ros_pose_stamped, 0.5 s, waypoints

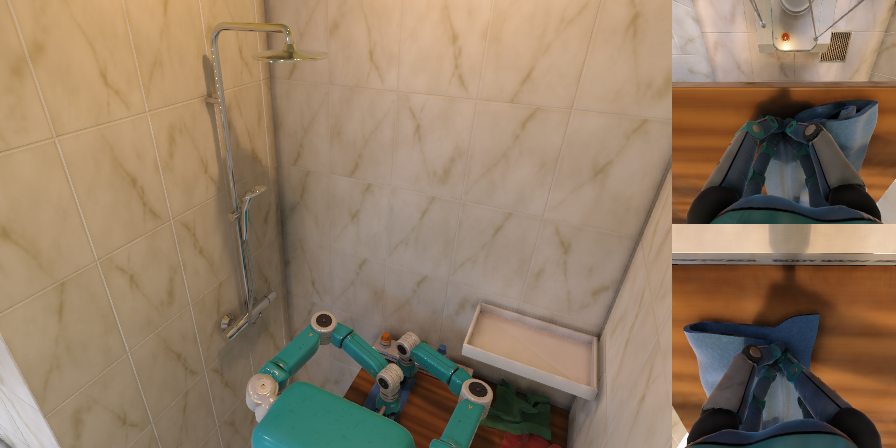R 504 -51 20, 8 2 -100, -70 -71 -7, 2, tips 0 -8 124, -1 0 125, 0 7 126, -8 0 120. L 319 -54 20, 0 -1 -100, -70 71 -1, 6, tips 0 7 124, 8 0 124, 0 -13 124, -14 0 121. Base. Camera -615 -357 1357, 77 42 -49, 47 -88 0
right_pose: {position: {x: 0.5044, y: -0.0513, z: 0.0201}, orientation: {x: -0.924, y: 0.380, z: -0.034, w: 0.023}}
right_gripper: {position: 0.0018}
right_thumb: {thumb_x: 0.0000, thumb_y: -0.0077, thumb_z: 0.1237}
right_index: {index_x: -0.0012, index_y: 0.0000, index_z: 0.1247}
right_middle: {middle_x: 0.0000, middle_y: 0.0075, middle_z: 0.1255}
right_ring: {ring_x: -0.0084, ring_y: 0.0000, ring_z: 0.1204}
left_pose: {position: {x: 0.3191, y: -0.0543, z: 0.0198}, orientation: {x: -0.379, y: 0.925, z: -0.005, w: 0.000}}
left_gripper: {position: 0.0057}
left_thumb: {thumb_x: 0.0000, thumb_y: 0.0066, thumb_z: 0.1245}
left_index: {index_x: 0.0079, index_y: 0.0000, index_z: 0.1238}
left_middle: {middle_x: 0.0000, middle_y: -0.0125, middle_z: 0.1239}
left_ring: {ring_x: -0.0140, ring_y: 0.0000, ring_z: 0.1213}
base: {forward: 0.0000, left: 0.0000, turn_left: 0.000}

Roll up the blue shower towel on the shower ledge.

right_pose: {position: {x: 0.4987, y: -0.0461, z: 0.0542}, orientation: {x: -0.923, y: 0.382, z: -0.031, w: -0.040}}
right_gripper: {position: 0.0000}
right_thumb: {thumb_x: 0.0000, thumb_y: 0.0080, thumb_z: 0.1140}
right_index: {index_x: -0.0225, index_y: 0.0000, index_z: 0.1108}
right_middle: {middle_x: 0.0000, middle_y: -0.0174, middle_z: 0.1081}
right_ring: {ring_x: 0.0049, ring_y: 0.0000, ring_z: 0.1123}
left_pose: {position: {x: 0.3130, y: -0.0462, z: 0.0538}, orientation: {x: -0.379, y: 0.924, z: -0.057, w: -0.021}}
left_gripper: {position: 0.0001}
left_thumb: {thumb_x: 0.0000, thumb_y: -0.0107, thumb_z: 0.1139}
left_index: {index_x: -0.0135, index_y: 0.0000, index_z: 0.1098}
left_middle: {middle_x: 0.0000, middle_y: 0.0101, middle_z: 0.1103}
left_ring: {ring_x: 0.0015, ring_y: 0.0000, ring_z: 0.1121}
